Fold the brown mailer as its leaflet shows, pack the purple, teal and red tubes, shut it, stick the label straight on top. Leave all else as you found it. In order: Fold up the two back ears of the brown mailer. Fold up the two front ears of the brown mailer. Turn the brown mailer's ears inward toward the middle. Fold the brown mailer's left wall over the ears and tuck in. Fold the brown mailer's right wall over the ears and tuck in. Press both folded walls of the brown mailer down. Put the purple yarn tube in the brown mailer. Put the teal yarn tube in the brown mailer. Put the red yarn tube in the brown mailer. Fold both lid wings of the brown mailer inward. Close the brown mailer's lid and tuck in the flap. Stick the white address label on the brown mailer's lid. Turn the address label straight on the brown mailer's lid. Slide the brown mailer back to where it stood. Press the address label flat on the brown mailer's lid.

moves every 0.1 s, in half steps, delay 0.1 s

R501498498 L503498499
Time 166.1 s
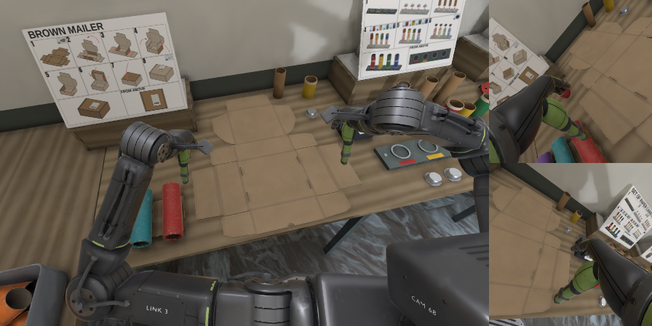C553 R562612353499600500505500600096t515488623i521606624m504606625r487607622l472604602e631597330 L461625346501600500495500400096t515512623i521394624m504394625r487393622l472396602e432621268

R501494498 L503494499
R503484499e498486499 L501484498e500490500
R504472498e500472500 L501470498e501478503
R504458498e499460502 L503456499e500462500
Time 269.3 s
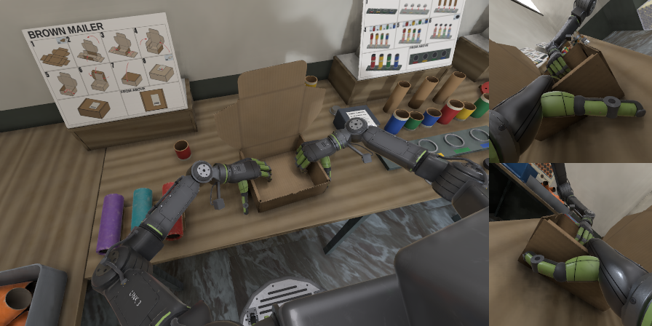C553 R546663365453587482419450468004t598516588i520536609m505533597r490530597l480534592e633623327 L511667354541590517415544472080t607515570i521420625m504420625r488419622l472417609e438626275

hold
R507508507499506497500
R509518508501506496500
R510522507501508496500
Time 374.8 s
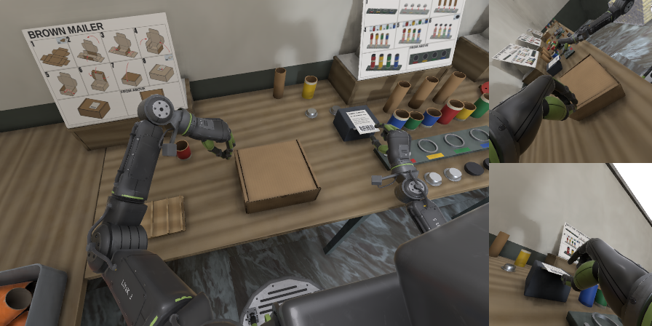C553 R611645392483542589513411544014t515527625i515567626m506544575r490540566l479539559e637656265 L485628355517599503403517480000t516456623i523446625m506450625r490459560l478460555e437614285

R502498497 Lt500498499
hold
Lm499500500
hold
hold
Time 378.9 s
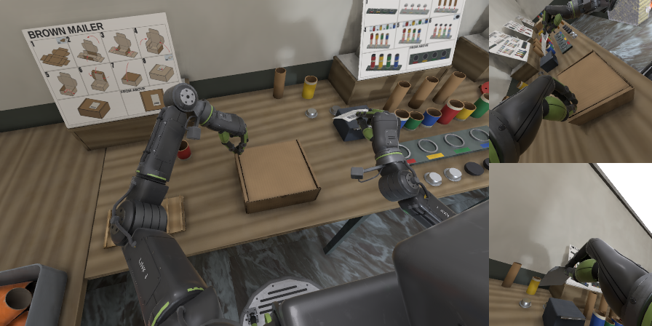C553 R577614376482539590513410542000t514543625i518552626m506545563r490542556l478542551e642650285 L494632363509599493402507480000t516456623i523447625m506451625r490459560l478460555e447611297

R403502455504498501500t505515494i501486494e408546501 L512502508498500503500
R403500455504498501500e408540497 L510502507498502503500
R403500455e406532493 L512502508496502502500
R403502455503498502500t506515495e408526490 L512502508496500502500
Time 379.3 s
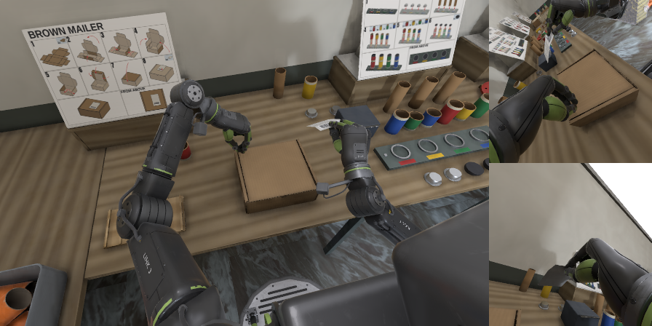C553 R553615366482537591513409539000t514543624i516552626m506545563r490543555l478542550e622659285 L497633365506599490402504480000t516456623i523447625m506451625r490459560l478460555e450610300

R403502455i502486495e420516505 L512502508498500503500
R403504455e427506516 L513502506498500503500
R409508456504498501500t506517494i503484494e431504507 L512502508496500502500
R434528469t507520492i504482492e456504490 L512502508496500502500
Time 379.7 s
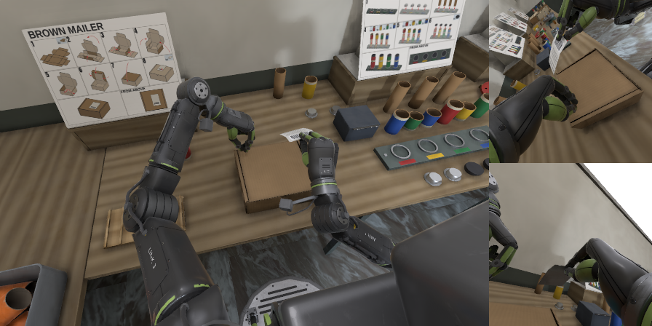C553 R532617357481534592513408537000t514542625i517552626m506545563r490543555l478542550e605661286 L499634367504599487402502480000t516456623i523447625m506451625r490459560l478460555e453609303

R462546485t507523490i504479491e486504486 L513502506498500503500
R486534493t507521491i504481492e500500493 L509500504
R498512496t506515495i502486495
R503500499
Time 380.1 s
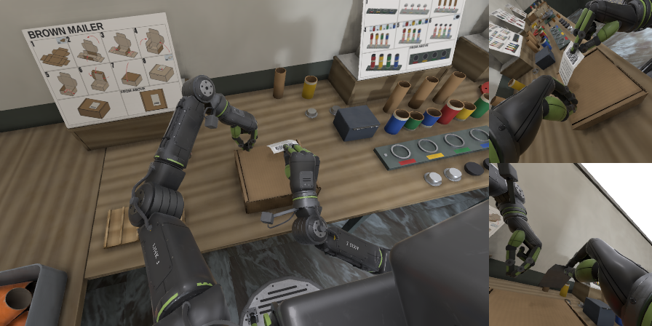C553 R528623355481534592513408537000t514543625i516552626m506545563r490543555l478542550e603662284 L500635368503599487402500480000t516456623i523447625m506451625r490459560l478460555e455608304

hold
hold
hold
Ri502487495
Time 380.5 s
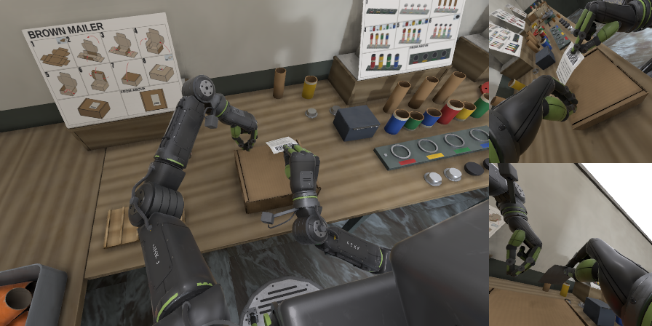C553 R528623356480534592513408537000t514542625i516552626m506545563r490543555l478542550e603662284 L500635368503599487402500480000t516456623i523447625m506451625r490459560l478460555e454608304

R504498498t507517494
hold
hold
hold
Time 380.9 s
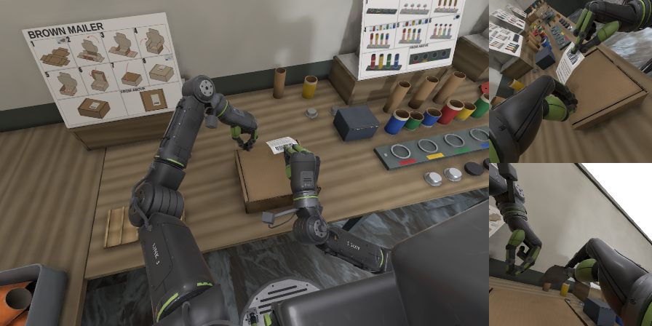C553 R529623356480534592513408537000t514541625i517551625m506545563r490543555l478542550e603662284 L500635368503599487402500480000t516456623i523447625m506451625r490459560l478460555e454608304

R503506495499502504500 L527498506506500499500
R503514492498502506500 L554498512512500501500
R502518489498500506500 L567498515514500500500
R504518491498502506500 L567498515516500498500
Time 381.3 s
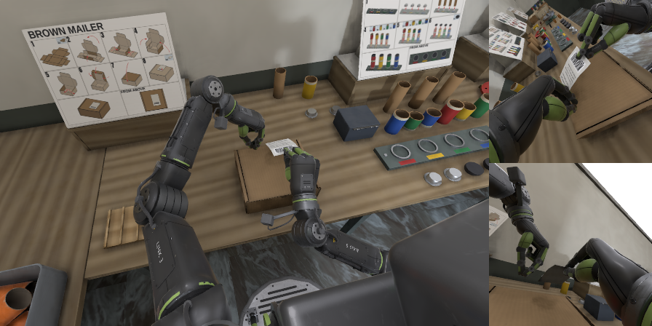C553 R529626354480534592517409538000t514541625i517551625m506545563r490543555l478542550e604662282 L511635371504600495402502480000t516456623i523447625m506451625r490459560l478460555e458609306

R504518491498502506500 L564498516516498498500
R502518489500502507500t507518493i502489496 L561498514516498498500
R501520491 L543506504510500499500
R501518496499500502500 L526512493506500499500
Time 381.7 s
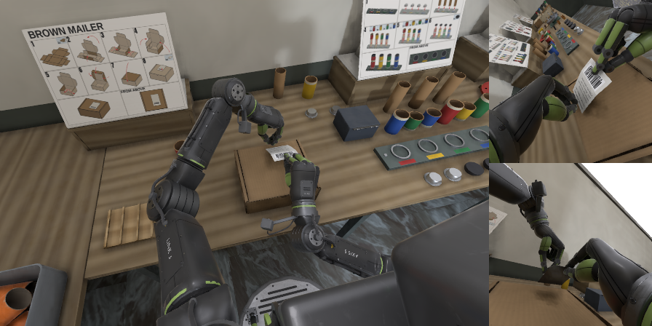C553 R529630353480534592521410538000t514541625i517551625m506545563r490543555l478542550e604663279 L521635373504600503402505480000t516456623i523447625m506451625r490459560l478460555e463611307

R501510498 L512508493503500499500
hold
L501498498
hold
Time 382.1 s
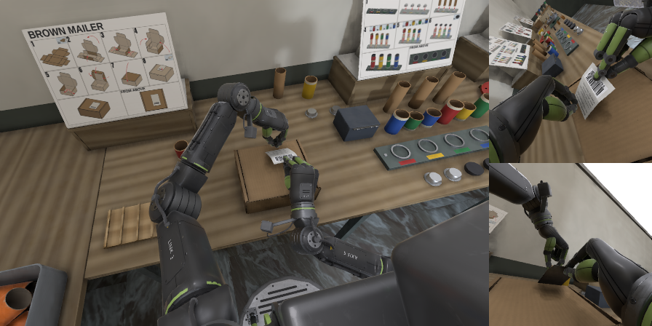C553 R529632353480534592521410538000t515541625i517551625m506545563r490543555l478542550e605663279 L523637373504600504402505480000t516456623i523447625m506451625r490459560l478460555e463613307

L502500497
R501504496 L503514492
R501508496 L501530488e491514489
R501510496 L502536487
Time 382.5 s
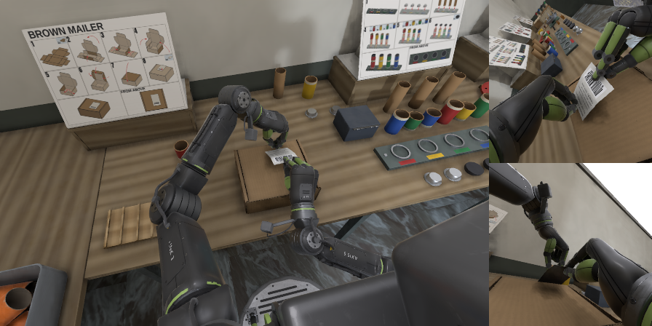C553 R529633352480534592521410538000t515541625i517551625m506545563r490543555l478542550e605663279 L523640372504600504402505480000t516456623i523447625m506451625r490459560l478460555e462614305

R502510494 L502532489
R502508494 L503530492
R503506495 L503526495
R503502495t508521492 L501520496
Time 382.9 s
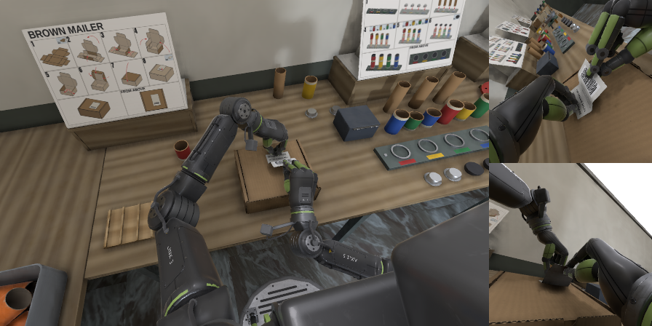C553 R529636352480535592521410539000t515541625i517550625m506545563r490543555l478542550e606663278 L524646370505600505402506480000t516456623i523448625m506451625r490459560l478460555e461617304

Rt508524490i502486494 L499518497t501487495i499505498m500505497r500500501
Rt508527489i503483493 Lt502477490i498510496m499510494r500500499l501500499
Rt509529487i504481492 Lt502473488i497512495m499512493r500499498l500499498
Rt507524491i503484494
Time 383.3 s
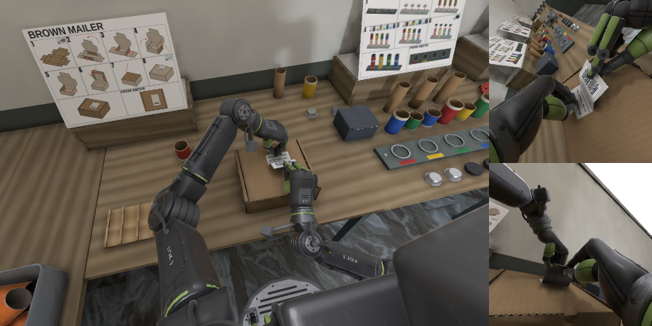C553 R529636352480535592521410539000t515541625i517550625m506545563r490543555l478542550e606663278 L524646370505600505402506480000t515452622i523448625m504454623r490459559l479459554e461618304

Rt502508498i501494498 Lm501508495r500499498l500499498
Rt500498500i500501500 Lr500499498l500499498
Rt500497500i499503501
Rt501496499i499506501 Lr500499498
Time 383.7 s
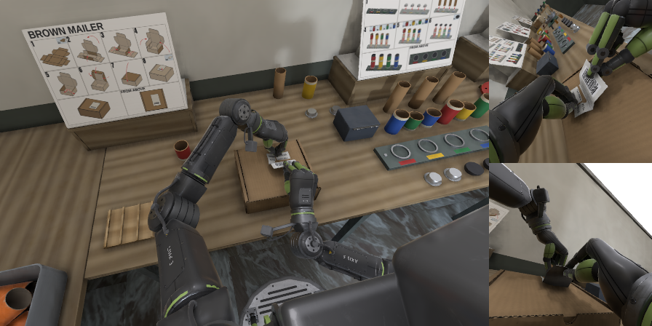C553 R529635351480534592521410538000t513537626i517550625m506545563r490543555l478542550e606663278 L524646370505600505402506480000t517452623i523447625m507454623r490457557l478458551e461618304

Rt502488498i498518500m500499505r500498504l500498504 Lt501478489
Rt502487498i498515500m500499506r500499503l500499503 Lm498507496
Rt502488498i499509499m500499508r500498507l501498506 Lt500485493i499508497m498504498r499499498l500499498
Rt504492499i500502500r500499504l500499503 Lt501480489i498511495m498506496r499500499l500500499
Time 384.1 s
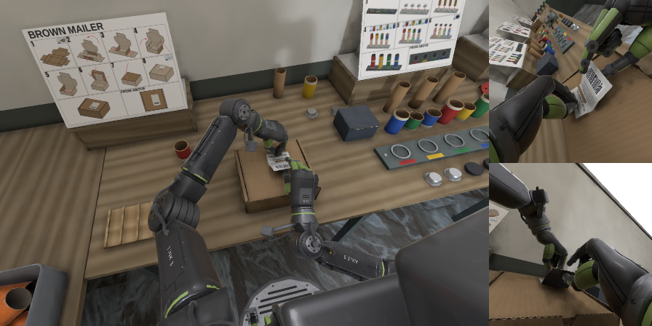C553 R530635351480534592521410538013t513526623i515565626m506544569r490541560l478540554e606663278 L524646370505600505402506480000t517452623i524447625m506455623r490456555l478458550e461618304

Rt504496500i500499500m500500505 Lt501482492i498510496m499505497l501500500
Rm500500502r500500502l500500502 Lt503480490i497511495m501506496r500501501l501501501
Rt502501501m500500502r500500502 Lt503480490m501507496r500500501
Rt502502501r500500502 Lt502478488
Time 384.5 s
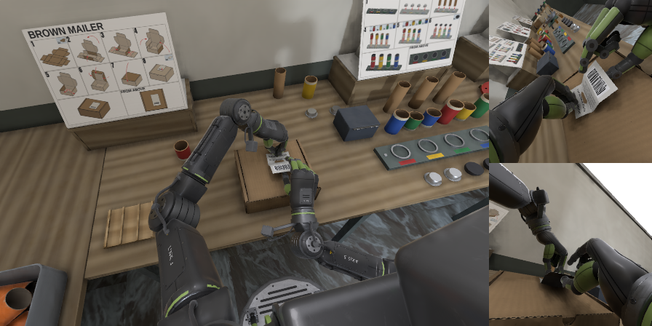C553 R530635351480534592521410538016t515523623i515565626m506543573r490540564l478539558e606663278 L524646370505600505402506480000t517451623i525447625m506455623r490457556l478458551e461618304

Rt502503501m500500501r500500502l501500502 Li496512495
Rt502503501r500500502 Lt503480489m501506496
Lt503483491
Rt501502501
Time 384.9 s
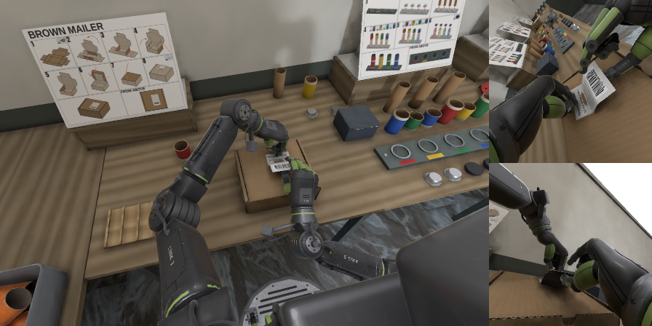C553 R530635351480534592521410538012t516526624i515565626m506543574r490540566l479539559e606663278 L524646370505600505402506480000t515445620i524449624m505459619r490457556l478458551e461618304

Lt503485492m500502499
R499498497t500501500
R502500487 Lt502488493i497509496m500501500r500499499l500499499
R506502473t499501500 Lt501497498i499504499m500497502r500499498l500499498
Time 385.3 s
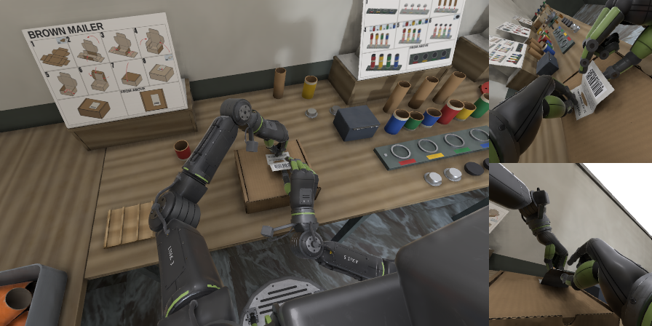C553 R530636350480534592521410538012t516527625i515565626m506543574r490540566l479539560e606663277 L524646370505600505402506480000t515444619i524449624m505459620r490457556l478458551e461618304

R509502465 Lt500506502i500500501m500493504r500499498
R508502462t499502500 Lt499509502i501498502m500491504r499500500l500501500
R509500458 Lr500501503l501501503
R511496454 Lt498508502m500491505r500502504l501502504
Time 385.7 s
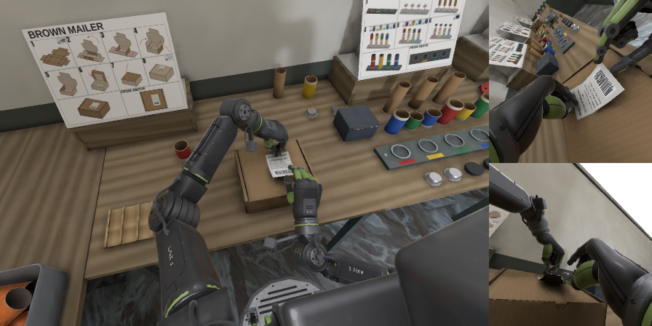C553 R531636342480534592521410538010t515529625i515565626m506543574r490540566l479539560e609663272 L524646370505600505402506480000t515447619i524449625m505459619r489457555l478458550e461618304

R508496469 Lt498507502i501497502m499491506r500502504l501501504
R502498489 Lt498507502i502497502r500501503
hold
Lt497507501i502496501m498490506
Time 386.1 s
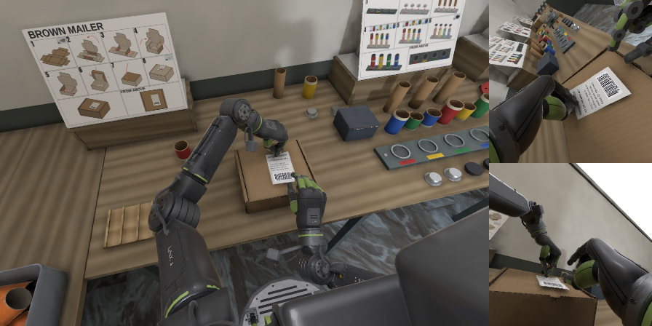C553 R532636338480534592521410538009t515530625i515565626m506543574r490540566l479539560e610663269 L524646371505600505402506480000t515448619i525450626m505460619r490458560l478459554e461618304

Lt497507501i502495501l501501501
hold
Lt497507501i503494501
R498500499 Lt496507501m497489507
Lm497488507
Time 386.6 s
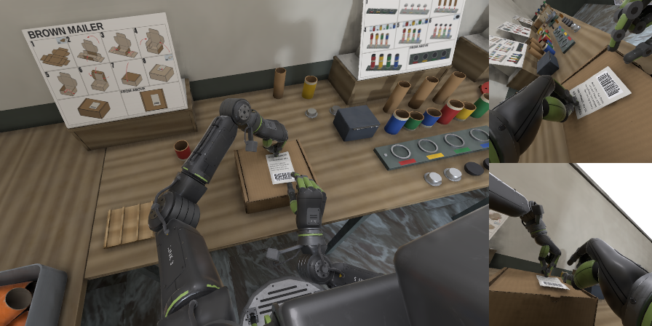C553 R532636338480534592521410538009t515530625i515565626m506543574r490540566l479539560e610663269 L524646371505600505402506480000t515450618i525451625m505462618r490458560l479460555e461618304

Li503493502
Lm496488508
Lt495507501i504493502
R499496504493498496500
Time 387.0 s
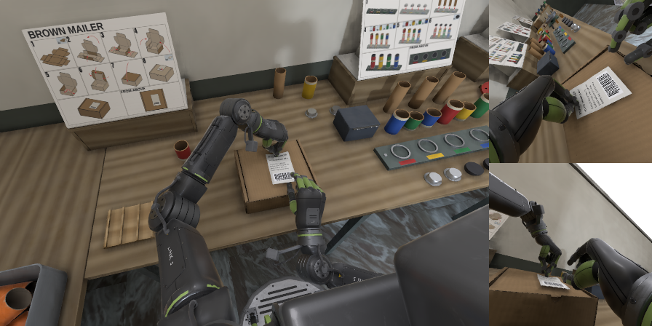C553 R532636338480534592521410538009t515530625i515565626m506543574r490540566l479539560e610663269 L524646371505600505402506480000t515450618i525451625m505462618r490458560l479460555e461618304

R496494514483494486500 Lm495487508
R492492519476490479500e489500505
R492492519472490477500e483500511
R491492521472490477500e476500515 Lt495507501
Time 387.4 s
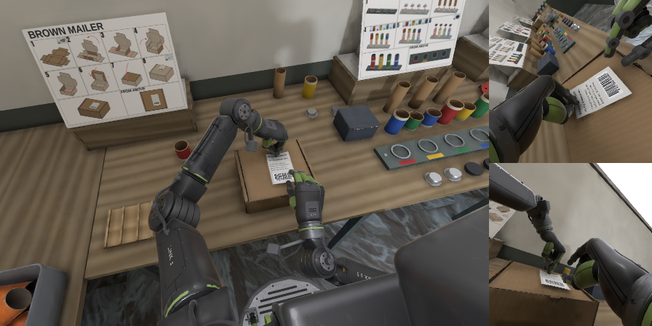C553 R531636341480549585509415551009t515530625i515565626m506543574r490540566l479539560e607663270 L524646371505600505402506480000t515450617i526450626m505462618r490458560l479460555e461618304

R491492521472488477500e468500520 Li503493501
R490494522472488477500e463500526
R491498525474490478500e459496533 Lm494487509
R491506525481492482500
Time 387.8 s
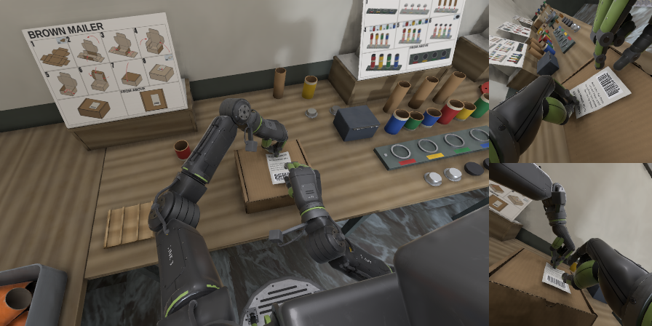C553 R528635346484571569488429570009t515530625i515565626m506543574r490540566l479539560e599663276 L524646371505600505402506480000t515451616i526450625m506463618r490458560l479460555e461618304

R493518524491496492500e496494528 Lt495506502
R498520521497500498500e515494529
R505512511e519496525
R508506503e518498517
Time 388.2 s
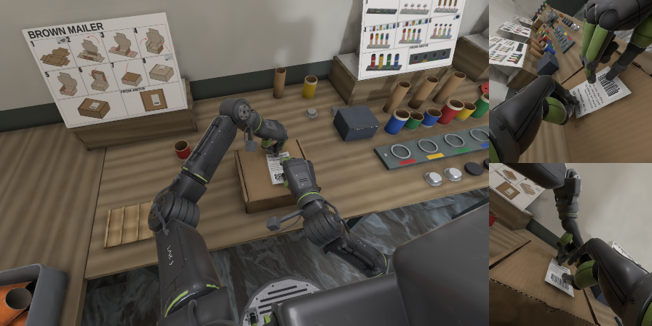C553 R527639350486574565484433573009t515530625i515565626m506543574r490540566l479539560e601662282 L524646371505600505402506480000t515451617i526450625m506463618r490458560l479460555e461618304

R509504501
R507502500
R507502500
R507502500
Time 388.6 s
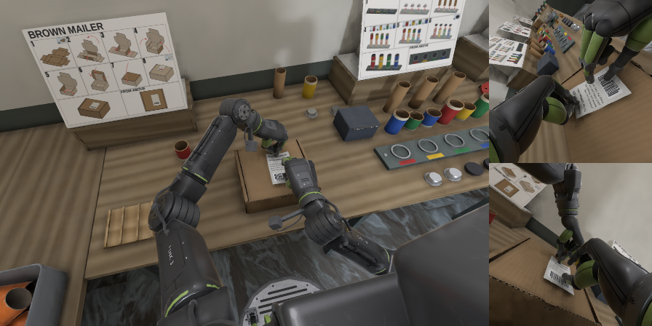C553 R529640350486574565484433573009t515530625i515565626m506543574r490540566l479539560e603662282 L524646371505600505402506480000t515451617i526450625m506463618r490458560l479460555e461618304

hold
hold
hold
R503502499
R504504501
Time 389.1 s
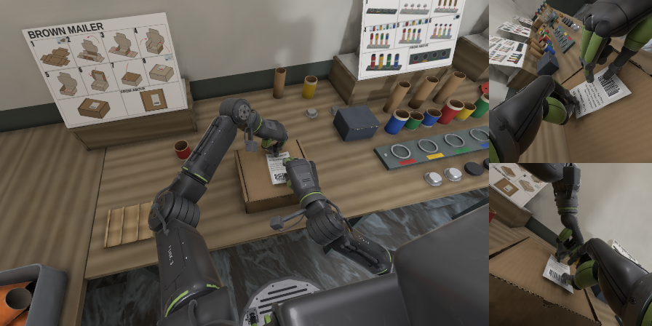C553 R530640350486574565485433573009t515530625i515565626m506543574r490540566l479539560e604662282 L524646371505600505402506480000t515451617i526451625m506463618r490458560l479460555e461618304

R507504500
R507504500
R507504500
R507502500
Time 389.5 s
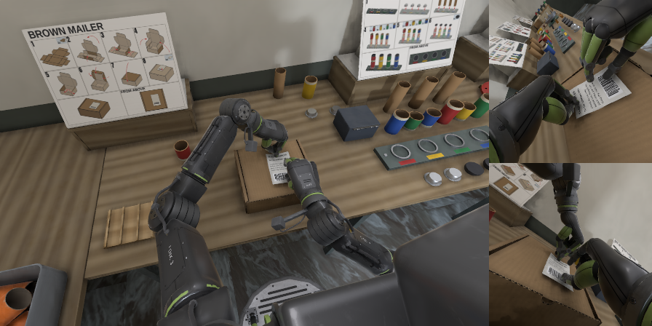C553 R531642351486574565485433573009t515530625i515565626m506543574r490540566l479539560e606662282 L524646371505600505402506480000t515451617i526451625m506463618r490458560l479460555e461618304

R506500499 Lt495506502
hold
hold
R501500498
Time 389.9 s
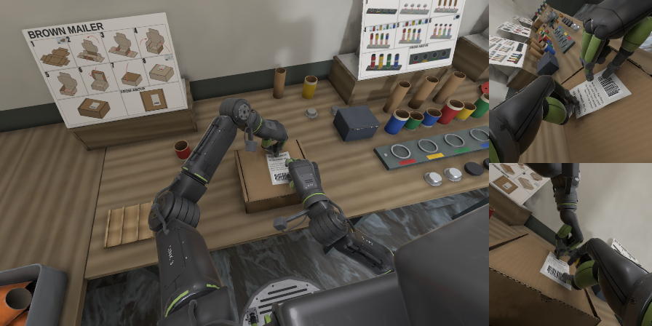C553 R532642351486574565485433573009t515530625i515565626m506543574r490540566l479539560e606662281 L524646371505600505402506480000t515451617i526451625m506463618r490458560l479460555e461618304

R503502499
R504502501
R506502502
R506500502
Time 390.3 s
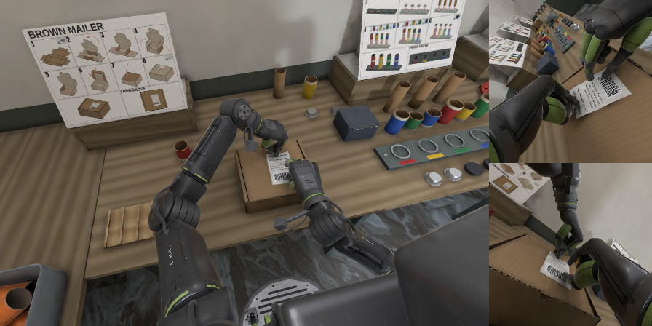C553 R532642351486574565485433573008t516531624i515565626m506543574r490540566l479539560e607662281 L524646371505600505402506480000t515451617i526450625m505463618r490458560l479460555e461618304

R506500502t498498500
R504500501t498497500
R503500499
hold
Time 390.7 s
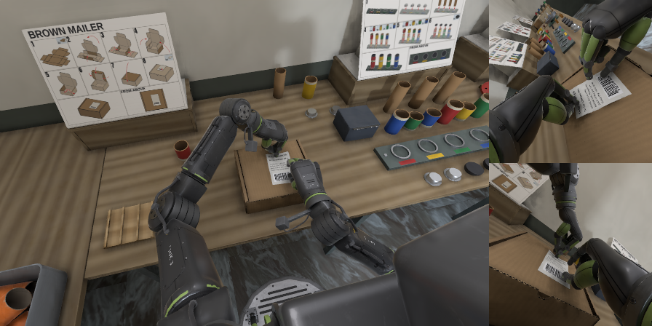C553 R533643351486574565485433573007t515532624i515565626m506543574r490540566l479539560e608662281 L524646371505600505402506480000t515451617i526450625m505463618r490458560l479460555e461618304

Rt499496501 Li502493502
R504498498500498500500
R515484496502494501500
R529470493502490501500t499496501 Lm494486509
R550474485503480502500t499500500
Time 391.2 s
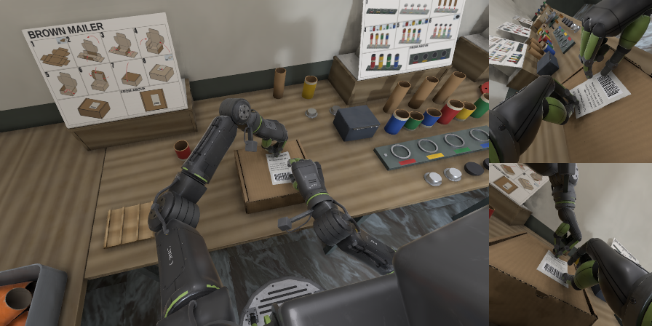C553 R535640350484574566483432572011t515528625i515565626m506543574r490540566l479539560e612661282 L524646370506600505402506480000t515451617i526450626m505463619r490458560l479460555e461618304

R565488478506470502500t500502500
R564502475506470502500 Lm495491505
R550512478503476502500e621450487
R525528488502486501500e574466482
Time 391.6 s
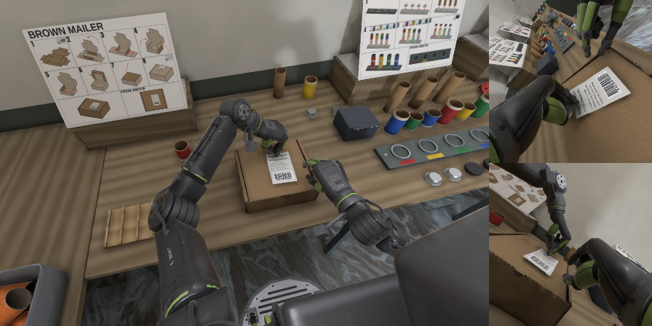C553 R547639346470571564470430564009t514530625i515565626m506543574r490540566l479539560e639653280 L524646370505600505402506480000t514452617i525450626m502454625r490458560l479460555e461618304

R508536496e530488477 Lm497496502
R500526500e507500483
Re501500496
Lt497504502
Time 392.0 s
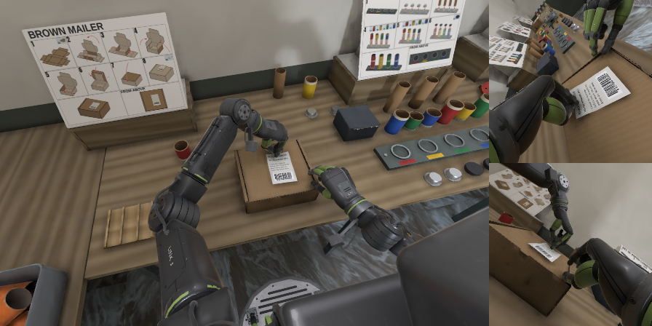C553 R549644345467570563468429563005t515534624i515565626m506543574r490540566l479539560e643651277 L524646370505600505402506480000t514452617i525450626m502454625r490458560l479460555e461618304

Rt501494501 Li502494501m497496501
L500518493
Rt501493501 L503518478497502501500m498497501
Rt501492501 L508518459493504500500t498504502
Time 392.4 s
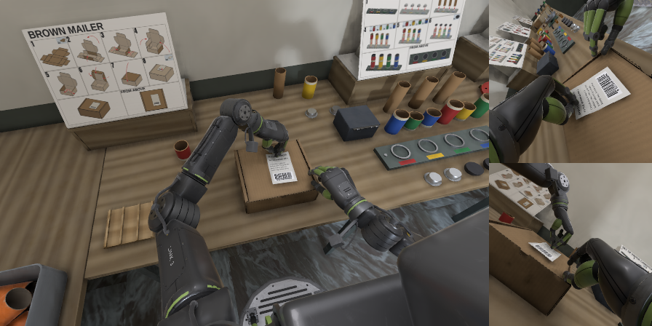C553 R550644345467570563468429563005t515534623i515565626m506543574r490540566l479539560e643651277 L524646369506600505402506480000t514452617i525450625m502453625r490458560l479460555e461618303

Rt500491502 L510518449491504499500
Rt500491502 L512518446491504499500i502495502
Rt500490502 L513518444491504499500t498504502m498498501
R499506502 L516520443489506498500
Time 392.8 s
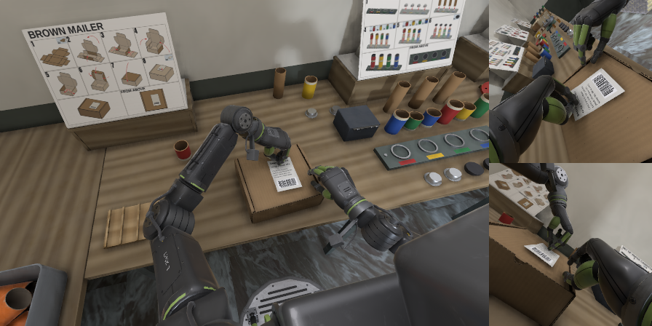C553 R549644345467570563468429563006t515533623i515565626m506543574r490540566l479539560e643651277 L526646359508600502402508482000t514452618i525449625m502454624r490458560l479460555e457621299

Rt500489502 L517520442489506498500
L514520442491506499500t497503502m498497501
Rt499489502 L508520445491506499500
Rt499488503 L499520451491504499500i501497501
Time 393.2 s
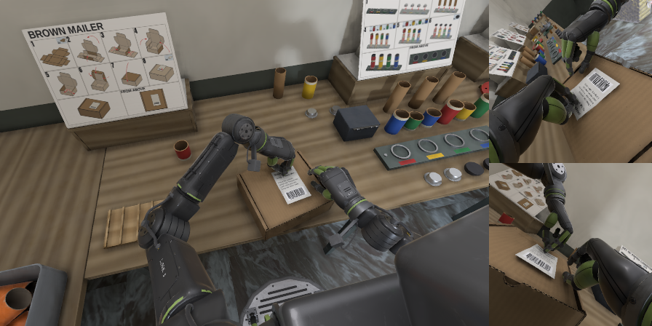C553 R549643344467570563468429563007t516532623i515565626m506543574r490540566l479539560e643651277 L528646349510599498402510484000t514452618i526447626m503454624r490458560l479460555e455624295

L483520475
L472520503
Rt498487502 L469520532495502504500m499500501
Rt497485502 L472520556i498503499
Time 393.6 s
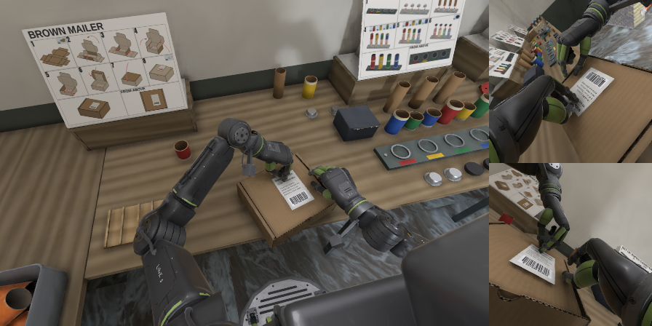C553 R550643344467570563468429562005t517534624i515565626m506543574r490540566l479539560e643651277 L525646350511599496402510486000t514453619i528442628m502452624r490458560l479460555e453624295

L480520566t497502501
Rt497484502 L484520568
Rt497484502 L486520568i498503499m499498502
Rt497483502 L491520564
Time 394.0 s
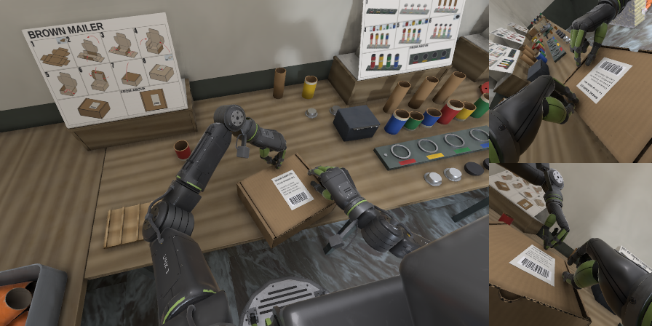C553 R549643344467570563468429562006t516533624i515565626m506543574r490540566l479539560e643651277 L522646362511599494401510486000t514453620i526445627m502452625r490458560l479460555e460619302

L514520548501498503500i498503499
Rt497483502 L541514525i499501499
Rt497483501 L550498500i499501499
L542496480
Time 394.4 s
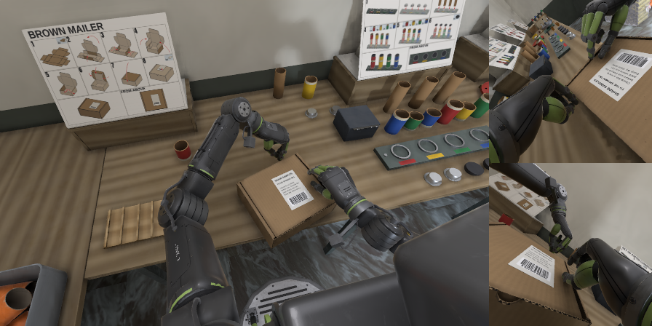C553 R549643345467570563468429563008t516531624i515565626m506543574r490540566l479539560e643651277 L529649368509599495401508485000t513454620i523451624m502452625r490458560l479460555e467618306

L530498458m500501500e486512488
Rt497484502 L523498441
L516498432
Rt499484503 L516500429i502496501m500500499
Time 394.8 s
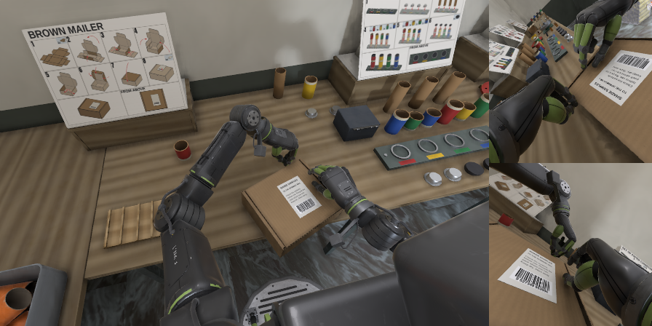C553 R549643344467570563468429563009t513530623i515565626m506543574r490540566l479539560e643651277 L532648359509599496402508485000t513454620i522452624m502453625r490458560l479460555e462622302

Rt500484503 L516500429t497501500i502495502
L515496433
Rt501484503 L508480455t497502500
L500462478
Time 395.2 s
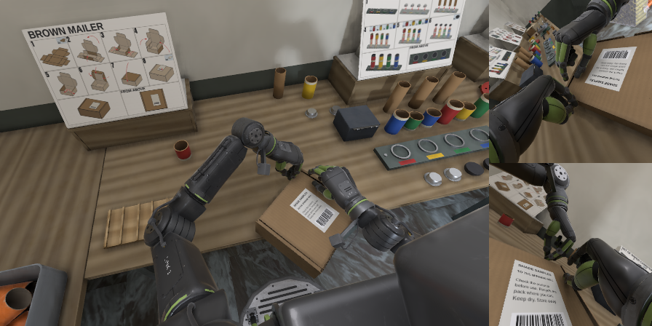C553 R549643344467570563468429562008t513531624i515565626m506543574r490540566l479539560e643651277 L534647348510599495402509485000t513454620i523451624m502452625r490458560l479460555e457625297

Rt502483502 L496454492
Rt502483502 L491460499
Rt502482502 L492474502m500501500
Rt502482502 Lt496511502i500502500m500499501r500501506l500501505
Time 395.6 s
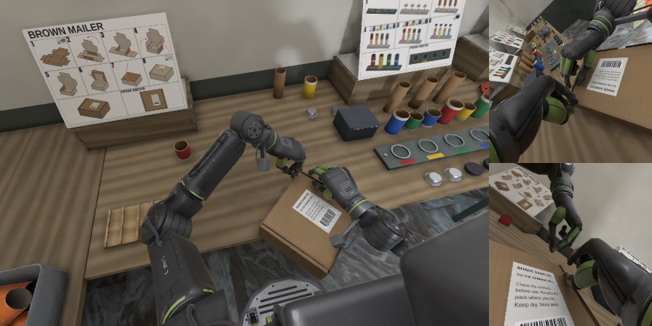C553 R550643344467570563468429562008t514531624i515565626m506543574r490540566l479539560e643651277 L533639347510599495401509485000t513454619i524447626m502452625r490458560l479460555e456621298

hold
Rt502482502 Lt496510502
Lt499506501m501500500
Rt503482502 Lt502503501i500501500
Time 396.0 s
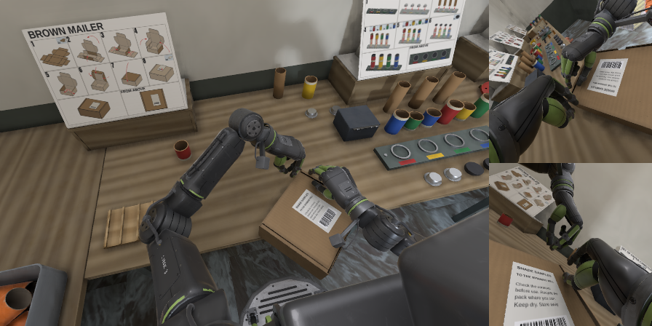C553 R550643344467570563468429562008t514531624i515565626m506543574r490540566l479539560e643651277 L533639347510599495401509485001t510466621i524449626m503451626r490459566l478461560e456621298

L499500502t503506502m502499500
L498500503t503495499i498506498m501504497r500500499l501499499
Lt504483494i497510495m500509494r500500497l501500497
Rt503482502 L497500501t504475490i496512494m500511493l501500497
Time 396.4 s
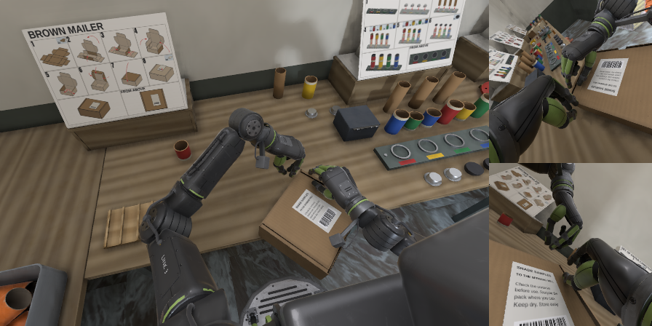C553 R550643345467570563468429562008t515531624i515565626m506543574r490540566l479539560e643651277 L533639347510599495401509485000t513462621i523454624m503454623r490459565l479461559e456621299

Lt503481492r500500497l501500497
Lt502491497i498504498m500504498r500500497l501500497
L493498481502498501500t500499500i500501500m497501500
Rt503482503 L485496450507492504500t499505503i502495502m498495502r500500504l499500504
